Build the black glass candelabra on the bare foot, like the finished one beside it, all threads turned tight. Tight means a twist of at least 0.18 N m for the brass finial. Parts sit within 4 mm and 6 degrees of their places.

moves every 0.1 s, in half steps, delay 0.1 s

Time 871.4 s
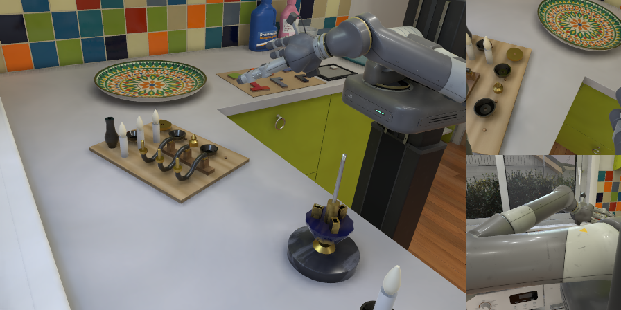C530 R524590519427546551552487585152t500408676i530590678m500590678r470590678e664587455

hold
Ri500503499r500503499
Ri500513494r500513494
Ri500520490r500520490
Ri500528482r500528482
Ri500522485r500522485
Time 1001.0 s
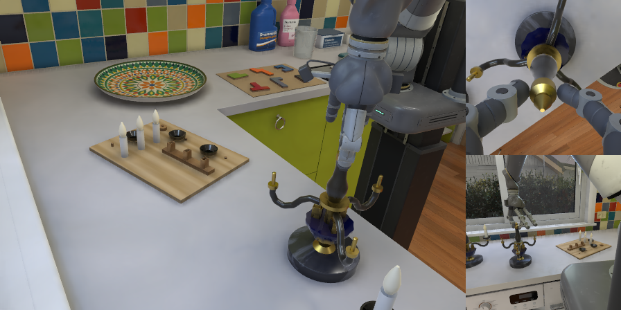C530 R555593410500600498523502597025t500475676i530625657m500523679r470621660e616501486

Rt500514494i500493506m500478491r500499501
Rt500522490i500493506m500467484r500496503
Rt500523490i500492506m500467484r500493505
Rt500524490i500492506m500465483r500492506
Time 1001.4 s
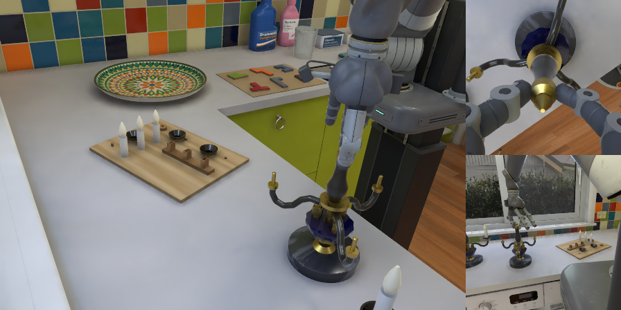C530 R555593410500600498523502597022t500477675i530619662m500521677r470618663e616501486

Ri500492506r500492506
Ri500492505r500492505
R500498502498502500500i500492505m500466484r500493504
R500498502498518500500i500492505
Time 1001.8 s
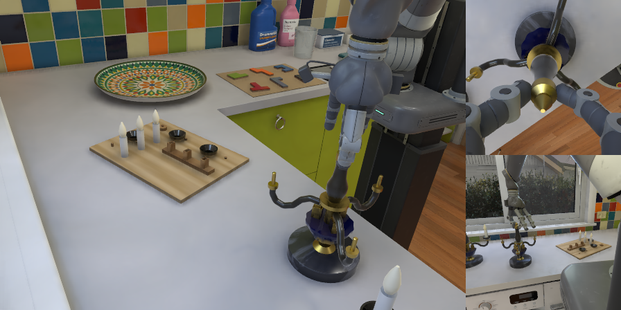C530 R555593410500600498523502597021t500477675i530609669m500521677r470608670e616501486

R500498502500538500500i500492505r500494503
R500498502500564500500t500523490i500492505r500493504
R500498502500578500500
R497498504500554502500r500494503
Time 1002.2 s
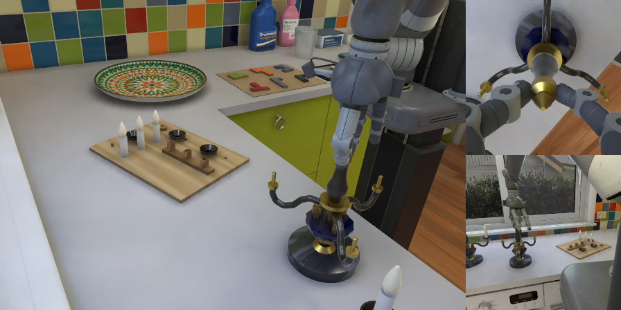C530 R555593410500600498556502583020t500477675i530600674m500520677r470601674e618501484

hold
R498498502500504500500
R498498502
Ri500500499r500498500
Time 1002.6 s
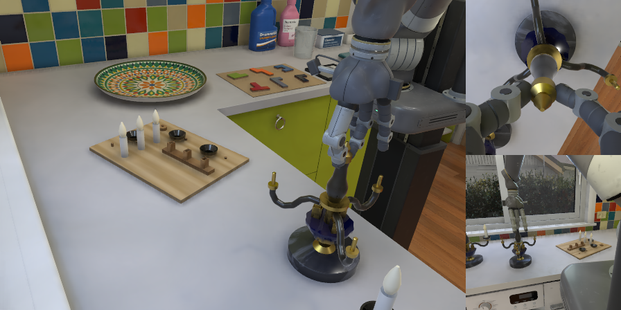C530 R555593410499600498568502573019t500477675i530598676m500520677r470596676e620502483

Rt500517493m500475489r500499500
Rt500506498i500501500m500491497
R498498502500502502500t500499500i500501500m500501500r500502500
Rt500498500m500502500
R500498502t500497500m500502500
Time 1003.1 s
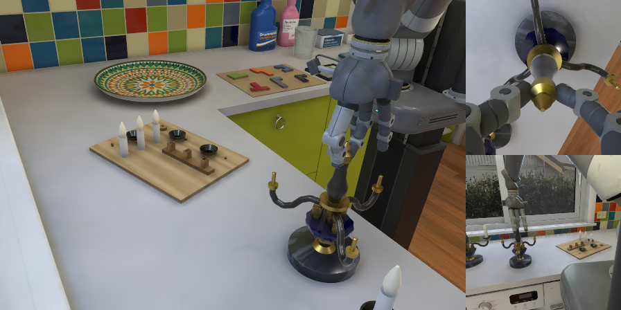C530 R555593410499600498568502573022t500477675i530599675m500521677r470596676e620502483

R500498502500500500500t500496500m500503500
R500498500t500491500i500513492m500509500r500513492
R502488500i500519488m500508500r500516491
R502474500t500494500i500520487r500516490
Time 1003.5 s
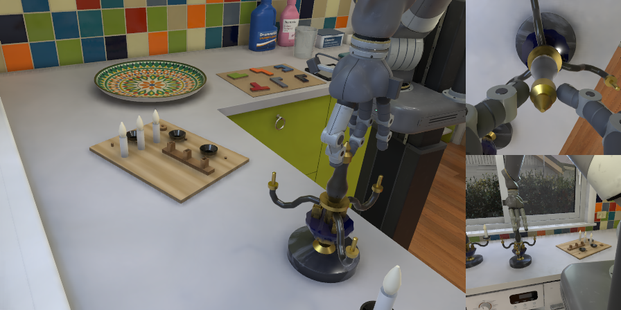C530 R554593410498600498569503573030t500472676i530600674m500526678r470599675e620502483

R500462500i500515489r500515489
R500460500i500509492r500507494
R500470500r500508494
R500480500i500505496
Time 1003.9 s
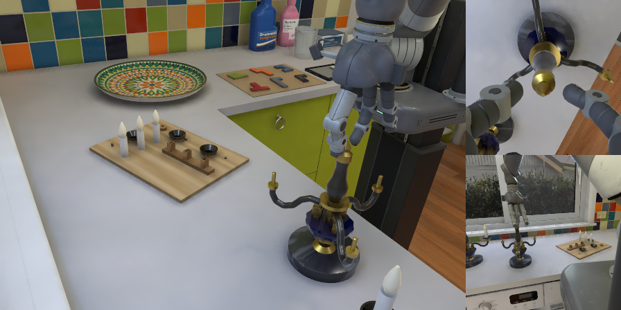C530 R555586410498600498569503573042t500466676i530620661m500531678r470614666e620501485

R498490500i500503497
Ri500503497r500505496
R500500500i500505496r500505496
Ri500505496r500505496
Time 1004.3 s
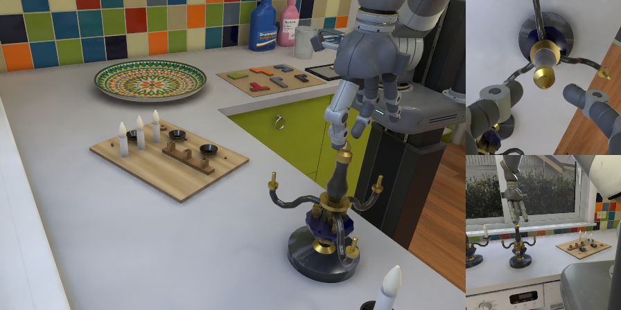C530 R555583410498600498569503573042t500466676i530619662m500531678r470619662e620501485

R499500504t500495500i500508493m500505500r500504496
R491506517502498500500t500488500i500504496m500512500
R479514533504494503500
R466524553505490507500r500501499
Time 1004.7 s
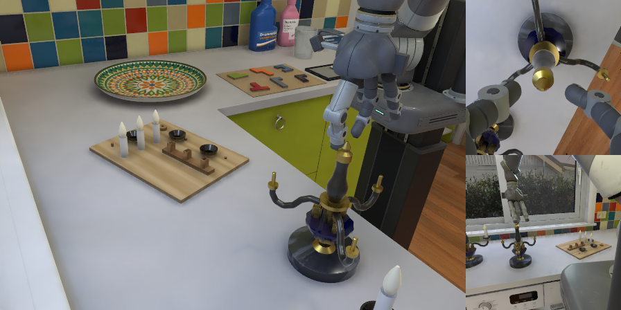C530 R554583412498600499568502573050t500463676i530625657m500536678r470624658e620500486

R455530570509486509500
R452534580510484512500
R447536583510484514500
R447536585510486514500
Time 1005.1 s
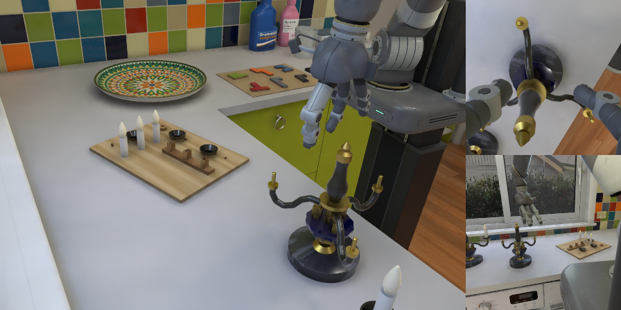C530 R545590426492600504560502580065t500455676i530625657m500543678r470625657e619497490

R449536585510486514500
R449536585510484514500
R447536585508484513500
R447536585508486513500
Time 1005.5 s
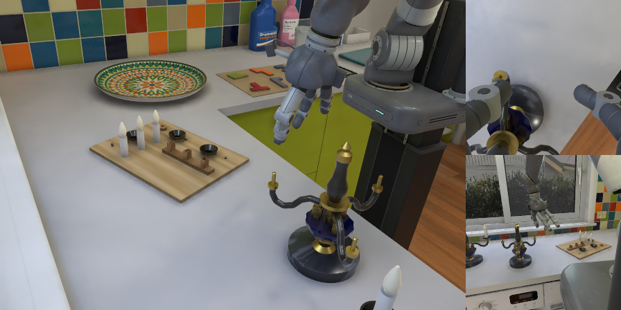C530 R533598445481598509550502587065t500455676i530625657m500543678r470625657e618494495

R449536585508486515500
R449538585508484515500
R449538585508484515500
R447536585506486515500
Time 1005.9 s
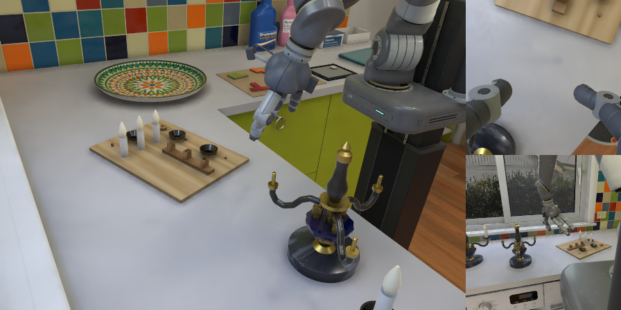C530 R521607464470595511539501592065t500455676i530625657m500543678r470625657e616493499

R447536583506484515500
R449536585506484517500
R449538585506486517500
R446538587504486517500
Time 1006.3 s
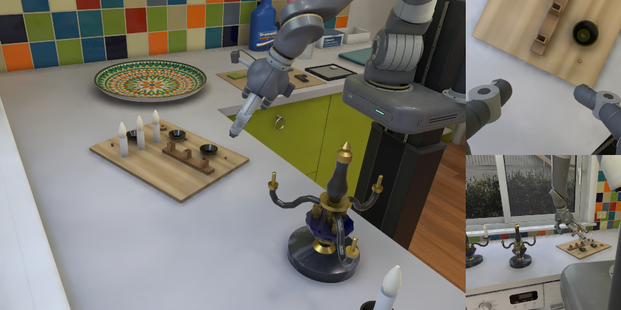C530 R509615482458590511527501596065t500455676i530625657m500543678r470625657e612492501

R447538585504484517500
R449536583504486515500
R452534580502486514500
R452532578502486514500
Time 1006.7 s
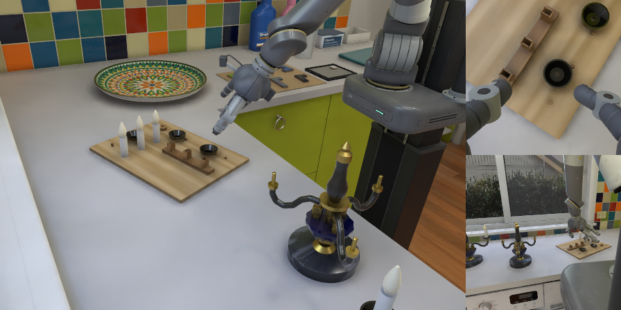C530 R497623501447584508516500599065t500455676i530625657m500543678r470625657e602494501

R452532578502486514500
R452534576502486514500e428518519
R454534576500488514500e425524517
R456532564500488514500
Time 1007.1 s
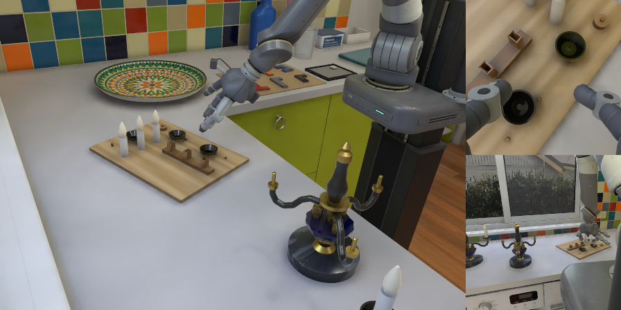C530 R487630518438578503504500600065t500455676i530625657m500543678r470625657e587496507

R460530551499492510500
R467528531499496506500
R474524512
R486516502
